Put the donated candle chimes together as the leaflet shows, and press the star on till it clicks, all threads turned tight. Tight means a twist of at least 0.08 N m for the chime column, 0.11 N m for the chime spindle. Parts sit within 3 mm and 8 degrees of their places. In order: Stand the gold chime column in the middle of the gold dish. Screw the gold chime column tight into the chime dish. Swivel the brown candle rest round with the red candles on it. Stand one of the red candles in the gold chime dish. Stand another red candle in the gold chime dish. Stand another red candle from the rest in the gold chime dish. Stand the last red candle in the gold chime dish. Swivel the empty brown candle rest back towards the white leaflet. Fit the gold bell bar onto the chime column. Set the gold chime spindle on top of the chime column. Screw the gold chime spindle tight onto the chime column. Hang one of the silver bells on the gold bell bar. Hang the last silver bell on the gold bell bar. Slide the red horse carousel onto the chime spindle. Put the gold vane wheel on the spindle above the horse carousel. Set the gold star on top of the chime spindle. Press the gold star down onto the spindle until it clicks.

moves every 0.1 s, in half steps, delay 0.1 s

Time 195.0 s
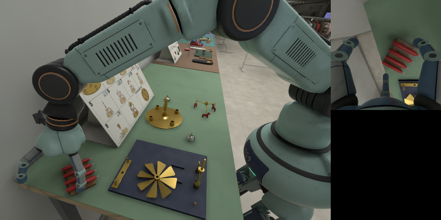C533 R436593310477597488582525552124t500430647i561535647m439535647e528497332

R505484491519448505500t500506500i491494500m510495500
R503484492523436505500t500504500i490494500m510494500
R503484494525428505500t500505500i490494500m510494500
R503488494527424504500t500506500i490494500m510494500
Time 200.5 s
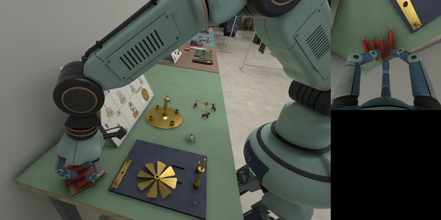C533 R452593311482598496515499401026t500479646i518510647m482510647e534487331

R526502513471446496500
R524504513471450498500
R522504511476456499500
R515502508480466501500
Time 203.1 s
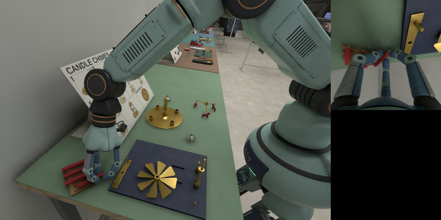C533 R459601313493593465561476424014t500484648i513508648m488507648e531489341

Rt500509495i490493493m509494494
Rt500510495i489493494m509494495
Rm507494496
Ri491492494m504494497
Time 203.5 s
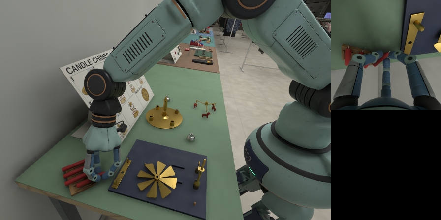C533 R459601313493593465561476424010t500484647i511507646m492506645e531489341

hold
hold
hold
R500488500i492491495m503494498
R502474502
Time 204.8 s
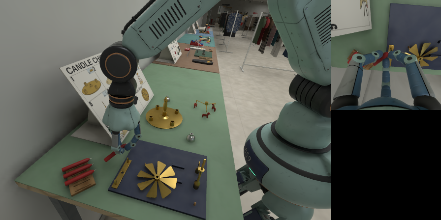C533 R474588331497600501579503439010t500484647i511506646m492505645e544473339

R567482577570468466500
R567484577571480462500
R570484583571494458500
R573482587569506458500i494490495m501495499
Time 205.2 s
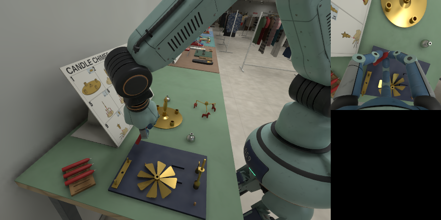C533 R491583351515583553593506464010t500484647i511506646m492505645e543475333

R578482592565514463500
R575486590558518468500
R563496576545518476500
R546510556534514483500
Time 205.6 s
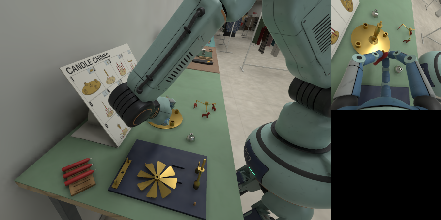C533 R506579369537551578590500457010t500483647i511506646m491505646e538482333

R527524531519508491500
R510532511
R502522502
hold
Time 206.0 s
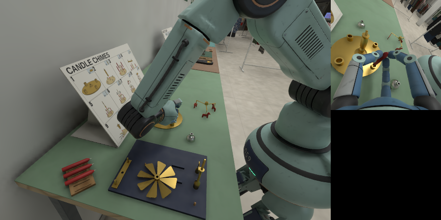C533 R513582376546536581587500451010t500483647i511506646m491505646e532489335

hold
hold
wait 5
R500504500499500496500
R498508502496500488500
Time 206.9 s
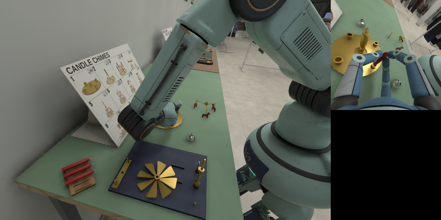C533 R513583376546536581587500451010t500483647i511506646m491505646e532490335

R496510503494500487500
R498506502
R502504502
R502504502
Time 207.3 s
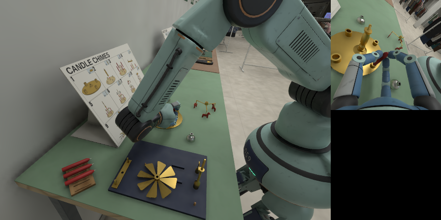C533 R512585377548535581587492451010t500483647i511506646m491505646e530492335

hold
R500504500
R500506500
R500508500
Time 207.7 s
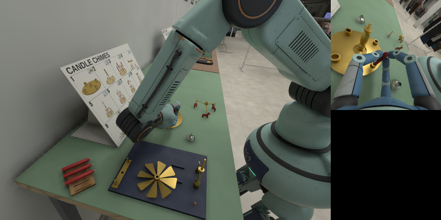C533 R513586377548535581587493451010t500483647i511506646m491505646e530493335

R500508500
R500510500
R500512500
R500512500
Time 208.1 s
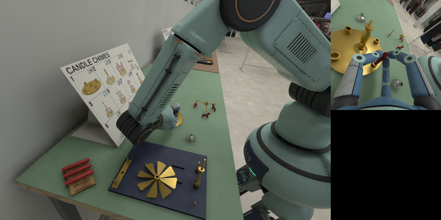C533 R513588377548535581587493451010t500483647i511506646m491505646e529494335

R500512500
R500510500
R500508500
R500500500
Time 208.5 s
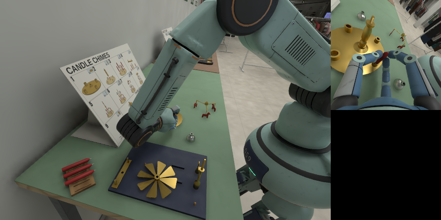C533 R512590377548534581587493451010t500483647i512506646m492505645e528496335

hold
hold
hold
hold
hold
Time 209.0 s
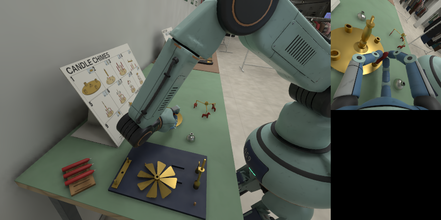C533 R512589377548535581587493451010t500483647i512506646m492505645e528495335

Rt500507497i496495497m500497499
R500498500t500501500i500499500m500499500
Rt500498500i502501500m498501500
Rt500496500i504502500m496502500
Rt500493499i508504500m490506500
Ri507504500m490506501
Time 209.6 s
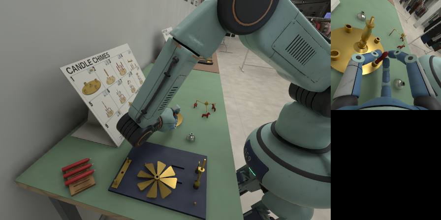C533 R512589377548535581587493451016t500480647i514507646m490507645e528495335

Rt500498499m492504501
hold
hold
Rt500501500
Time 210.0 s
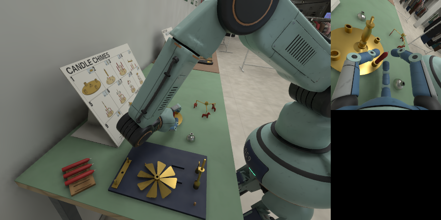C533 R512589377548535581587493451030t500476646i520511646m481511646e528495335

hold
hold
R495486493
R487470482
R475462465501500508500
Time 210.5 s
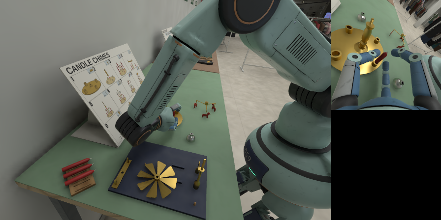C533 R511586375548535580587493451030t500477646i520511646m480511646e529494334

R461464453503500522500
R439478442504502542500
R424494430502504558500
R415504425499506567500
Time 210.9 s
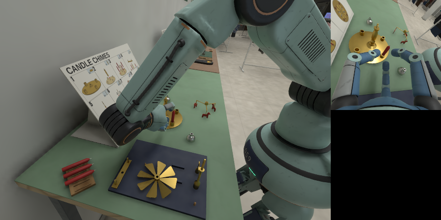C533 R501581365540543581586513450030t500477646i520511646m480511646e532491330

R413506425496508571500
R413504425492512572500
R413504425487514568500
R413506425483518567500
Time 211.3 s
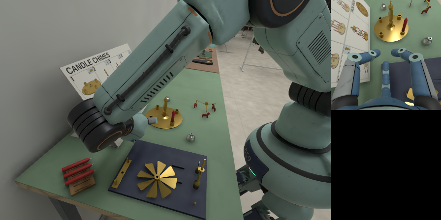C533 R479583347517563576560554442030t500477646i520511646m480511646e533492323

R411506426477522568500
R411504428473526566500
R413506427470530563500
R413506427468534559500
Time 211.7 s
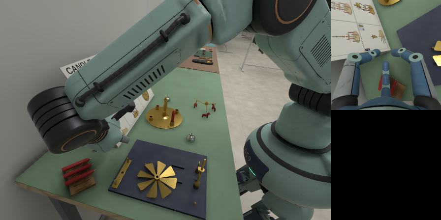C533 R459584330496578562518562423030t500477646i520511646m480511646e532495320

R415506429463538556500
R416506431461540552500
R420506436462542546500
R434512449467536535500
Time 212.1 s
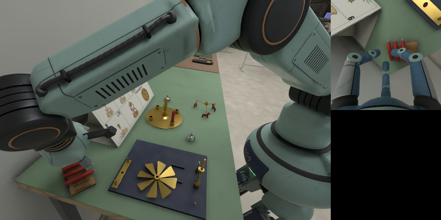C533 R443585316482587546478542412030t500477646i520511646m480511646e530500318

R448518461473528526500
R473524480484516514500
R489530493493506507500
R498520498
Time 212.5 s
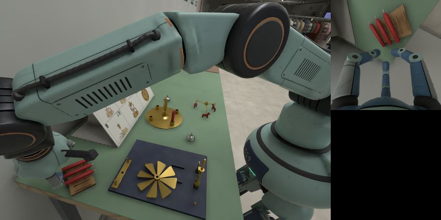C533 R434590309475590536456522413030t500477646i520511646m480511646e527509317

R500508500
hold
hold
hold
hold
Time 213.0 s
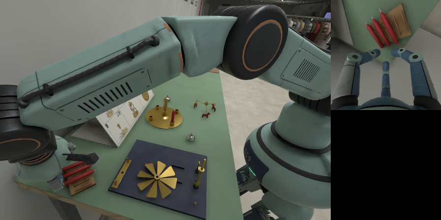C533 R434591309475590535456522413030t500477646i520511646m480511646e527509317

hold
R497516496500498500500
R495530493
R502532498
R509522505
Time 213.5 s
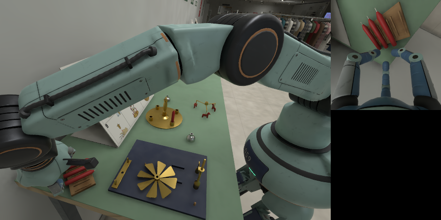C533 R433596308475590535457522412030t500477646i520511646m480511646e526512316

R514510512
R518504516
R518500514
R518500512
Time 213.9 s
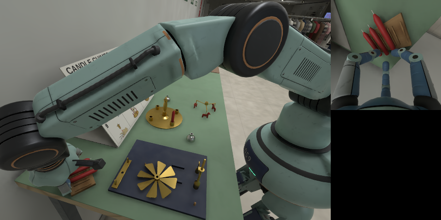C533 R437598311474590535457522412030t500477646i520511646m480511646e527509317

R513498508
R509494507
R505486503
R502478502500498500500
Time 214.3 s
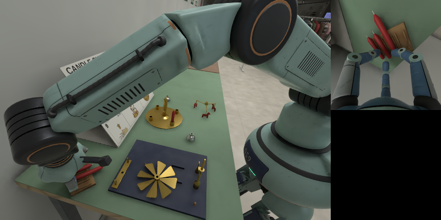C533 R439596312474590535457522412030t500477646i520511646m480511646e528503319

R506480503497488496500t500503499i496498499m504498499
R513484506495476493500t500502500i498499500m501499500
R519492509490460487500t500503499i496498499m504498499
R526498511486448486500t500499501i501501501m499500501
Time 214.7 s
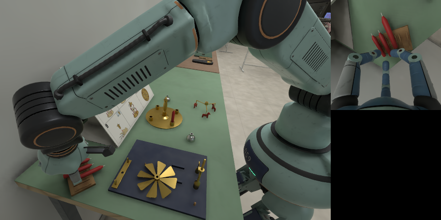C533 R442593313473593527474520405025t500479646i518510646m482510646e531496322

R530502512484442488500t500502499i497499499m504498499
R532504514484440490500t500499501i501501501m499501501
R532504514485438492500
R532504514485438496500t500499501
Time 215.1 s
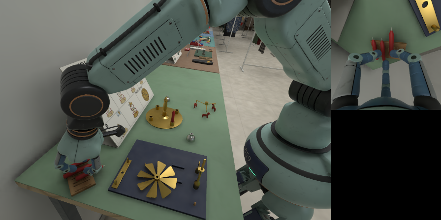C533 R449594315473596504519509402024t500479647i517510646m483510646e535486330

R530502512486440498500
R526502511486446500500
R519504509488458502500
R513502506492472503500
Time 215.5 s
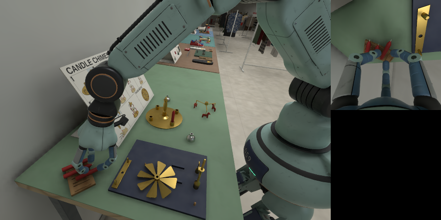C533 R454594317475596486552502414026t500479647i518510647m482511647e537482336

R506502503496484503500
hold
hold
hold
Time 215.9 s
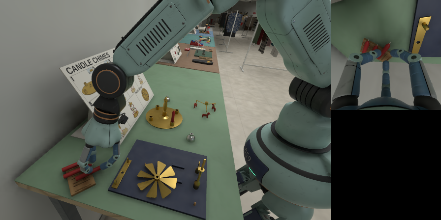C533 R455595317475595482560500420026t500479647i518510647m482511647e537481338

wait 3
R502512500500500498500
R502524502500498498500
R502528502
R500524502
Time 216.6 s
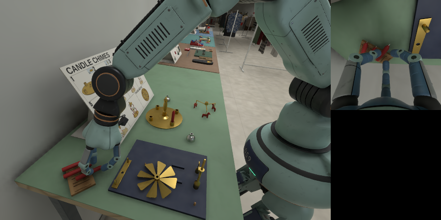C533 R456598318476595481560500420026t500479647i518510647m482511647e536483338

R500516500
R500508500t500506500i496497500m505497500
hold
R500502500t500506500i495497500
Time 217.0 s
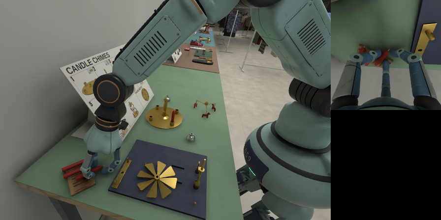C533 R456601318476595481561500420024t500480647i517510647m483510647e535484338

R500502500t500506500i495497500m505497500
Rt500502499i498499499m502498499
Rt500505497i494496496m506496496
Rt500508495i490494494m509494494
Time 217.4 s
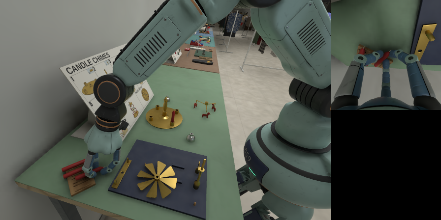C533 R456601318476595481561500420016t500484648i514509647m487508647e535484338

Rt500510495i489493494m510493494
Ri491493495m507494496
Ri492492495
Rm504495497
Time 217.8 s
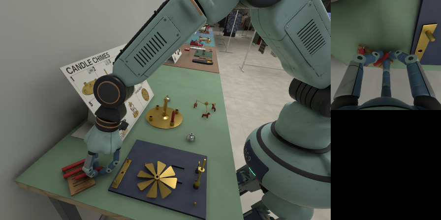C533 R456601318476595481561500420011t500485647i512508646m491507645e535484338

R500498500
R500488500
R500474500
R503458504498502498500i493491495m504494497
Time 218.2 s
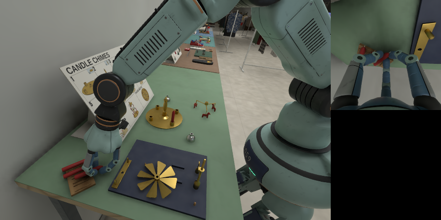C533 R456598318476595481560500420011t500485647i512508646m491507645e536483338

R508448511495510497500
R523438531486528490500
R539436551477546481500
R552444565470560476500i494491495m503494498
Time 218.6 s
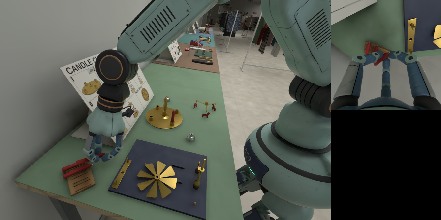C533 R459588322478595478548491413011t500485647i512507646m491507645e540477341

R554454571466566470500
R555464573465566469500
R557470575463566465500
R559474577462564463500
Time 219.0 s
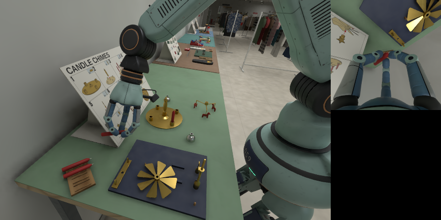C533 R471578337483592464498463407011t500484647i512507645m491506645e549469350

R559478579462562461500t500511495i495491496m502495498
R560480580462560459500
R564482584460558457500
R567482588457556455500
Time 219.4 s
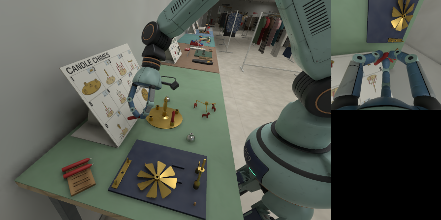C533 R486572355487581443441448438011t500484647i512506645m491506645e555466364

R569486589457552453500
R572488593455550452500t500511494m501495498
R576488596455548452500
R577494602455544454500
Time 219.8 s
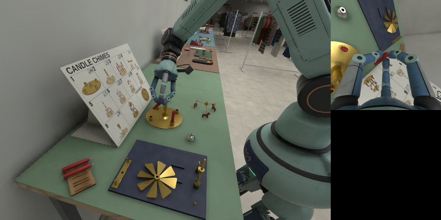C533 R502568374486564424409461484011t500484647i512506645m490506645e557469380

R573502605455540454500m500494499
R561518607458536457500
R549536608464530463500
R534554586474520473500
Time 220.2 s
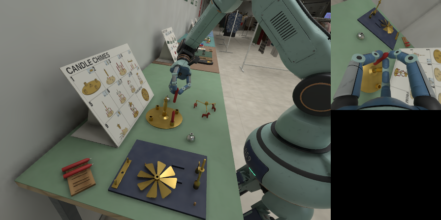C533 R514570393480545413402487516011t500484647i512506645m490505645e559477395

R520564558483514482500
R508558527491508491500
R501544506
R500526500
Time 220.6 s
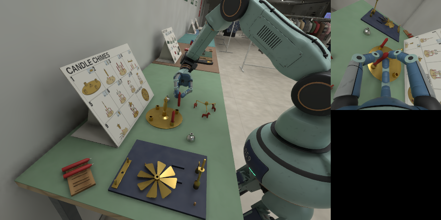C533 R517581404477537410403500525011t500484647i512506645m490505645e559492410

R500508500502500500500
hold
hold
Rt500512494i496492497m501495499
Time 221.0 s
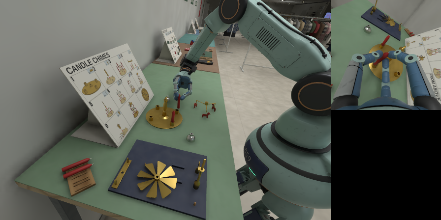C533 R517583404477538410403500525011t500484647i512506645m490505645e559494410

hold
hold
hold
hold
R500502498500500502500
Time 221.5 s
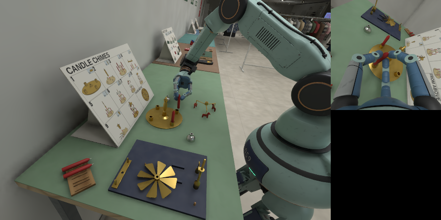C533 R517583403477538411403500525011t500484647i512506646m490505645e559494410

R499508496501500508500
R499510496502500512500
R499508496501500510500
R499506496501500506500
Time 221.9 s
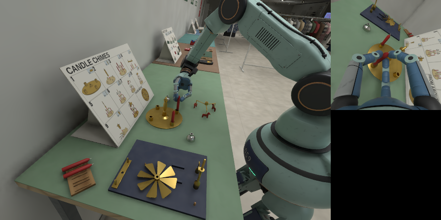C533 R517585403475537411403494525011t500484647i512506646m490505645e559494411

R500506498
hold
R500504500
hold
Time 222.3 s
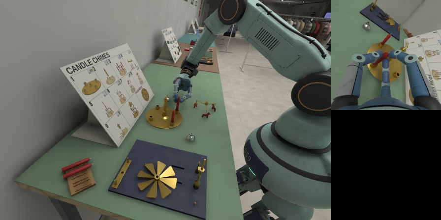C533 R517586402474537411403493525011t500484647i512506646m490505645e558495411

R498504498
R498506500
R500508500
R502510500
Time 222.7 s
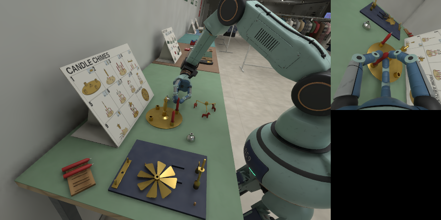C533 R517587402474537411403493525011t500484647i512506646m490505645e558496411

R500510500
R500510500
R500510500
R500510500
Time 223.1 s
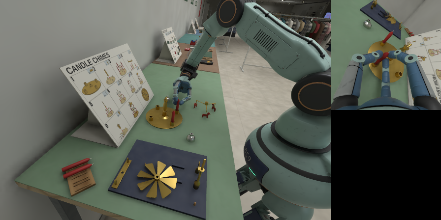C533 R517589402474537411403493525011t500484647i512506646m490505645e558497412

R500510500
R500510500
R500500500
hold
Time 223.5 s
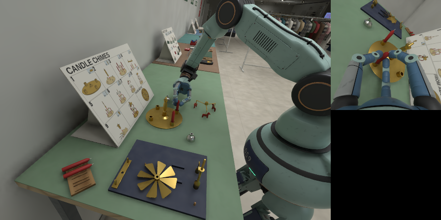C533 R517590402474537411403493525011t500484646i513506646m491506645e557498412

hold
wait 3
Rt500508496i496495497m500496499
R500498500t500502500i499499500m500499500
Rt500498500i501501500m499501500
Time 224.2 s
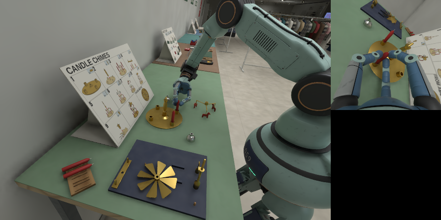C533 R517590402474537411403493525011t500484646i513506646m491506645e558498412

Rt500497500i504502500m497502500
Rt500494499i506503500m492504500
Rt500494499i507504500m490505500
Rt500497500i504503501m492504501
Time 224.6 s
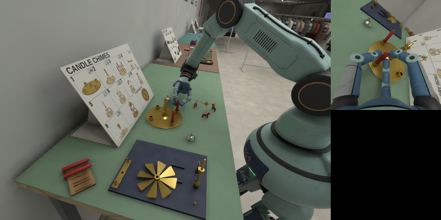C533 R517590402474537411403493525018t500480647i515508646m488508645e558498412

Rm496502501
hold
hold
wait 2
R502482512
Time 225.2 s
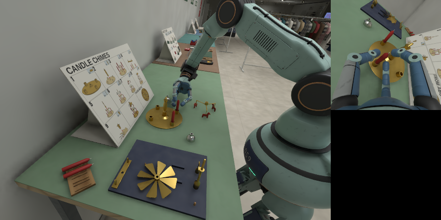C533 R517590402474537411403493525029t500477647i520511647m480512646e558498412

R503462522
R494442517504496501500
R476430499510492501500
R443430468522486501500
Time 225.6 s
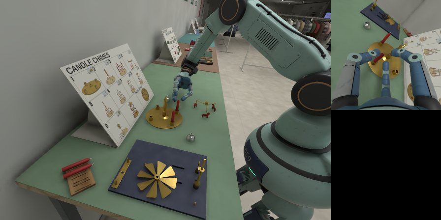C533 R516580406475539411403491523029t500477647i520511647m480512646e559491409

R417438439532480500500
R409452416540478500500
R414466403545478502500
R421478394547476506500
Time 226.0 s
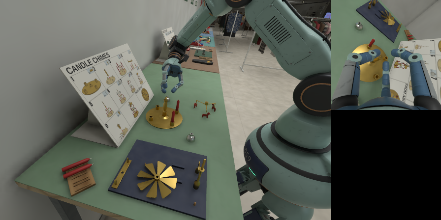C533 R500569392488561422401488506029t500477647i519511647m480511646e554477388

R424486391552474509500
R426490389555468515500
R426492387557462520500
R428496391560454522500
